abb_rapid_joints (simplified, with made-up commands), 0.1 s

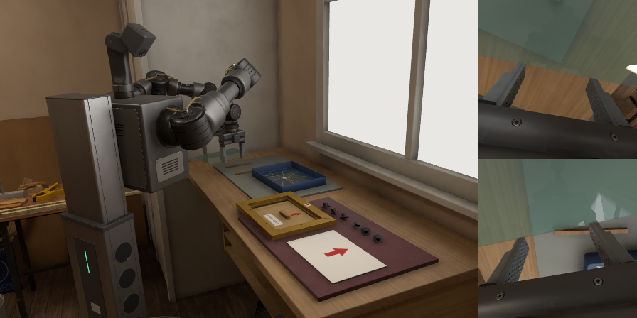R joints 111 -4 -125 78 -59 28 -75, 573 -35 82, 0 -1 -100, 92 -39 1, 80. L joints 105 4 -121 62 -71 26 35, 641 131 83, 1 1 -100, -92 38 0, 80. Torso joints 669. Base. Camera -760 -1006 556, 78 55 -28, 56 -82 -5
T_ROB_R: MoveAbsJ [111.1,-3.6,-125.5,77.7,-58.6,28.0,-74.9], v10, fine, tool0;
T_ROB_R: g_MoveTo 80.3;
T_ROB_L: MoveAbsJ [104.9,4.1,-121.1,61.6,-70.6,26.2,35.4], v10, fine, tool0;
T_ROB_L: g_MoveTo 80.1;
Set_torso [668.9];
Set_base [0.0,0.0,0.0];

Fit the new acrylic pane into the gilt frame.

T_ROB_R: MoveAbsJ [111.0,-3.5,-125.1,77.6,-58.0,27.6,-74.7], v400, fine, tool0;
T_ROB_L: MoveAbsJ [104.8,3.9,-120.7,61.4,-70.4,26.8,35.5], v400, fine, tool0;
Set_base [-51.1,-1.4,3.4];
